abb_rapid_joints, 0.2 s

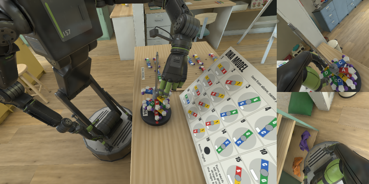R joints -34 18 -16 75 69 -20 39, 121 -144 545, 10 87 -48, 43 -47 -77, 96, tips 15 -12 123, 21 106 124, 4 106 125, -13 107 122, -28 104 102. L joints 87 26 -99 81 114 -47 -32, 505 0 961, -9 -6 -99, -22 98 -3, 26, tips 15 -27 124, 24 -69 126, 6 -68 125, -10 -42 57, -22 -41 52. Torso joints 461. Base. Camera 620 -332 1307, -41 57 -71, 85 52 -8
T_ROB_R: MoveAbsJ [-34.2,17.6,-15.9,75.1,68.8,-20.0,39.0], vmax, fine, tool0;
T_ROB_R: g_MoveTo 96.0;
T_ROB_R: Set_thumb [15.0,-12.1,123.1];
T_ROB_R: Set_index [21.1,105.7,124.2];
T_ROB_R: Set_middle [4.0,106.3,125.3];
T_ROB_R: Set_ring [-12.5,106.7,121.6];
T_ROB_R: Set_little [-28.1,104.4,102.2];
T_ROB_L: MoveAbsJ [87.3,26.2,-98.8,81.2,114.4,-47.1,-32.3], vmax, fine, tool0;
T_ROB_L: g_MoveTo 26.2;
T_ROB_L: Set_thumb [15.4,-27.0,123.8];
T_ROB_L: Set_index [23.9,-68.7,125.6];
T_ROB_L: Set_middle [6.2,-67.8,124.9];
T_ROB_L: Set_ring [-10.3,-41.7,57.3];
T_ROB_L: Set_little [-22.2,-40.5,51.9];
Set_torso [461.1];
Set_base [0.0,0.0,0.0];

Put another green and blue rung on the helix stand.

T_ROB_R: MoveAbsJ [-34.2,17.6,-15.9,75.0,68.9,-19.9,38.9], vmax, fine, tool0;
T_ROB_L: MoveAbsJ [90.9,26.2,-99.7,79.8,115.7,-47.4,-28.6], vmax, fine, tool0;
T_ROB_L: g_MoveTo 28.2;
T_ROB_L: Set_thumb [15.4,-26.0,123.8];
T_ROB_L: Set_index [23.8,-69.4,125.6];
T_ROB_L: Set_middle [6.2,-68.4,124.9];
T_ROB_L: Set_ring [-10.3,-40.7,63.0];
T_ROB_L: Set_little [-21.1,-39.5,55.7];
Set_base [0.0,-0.2,0.0];
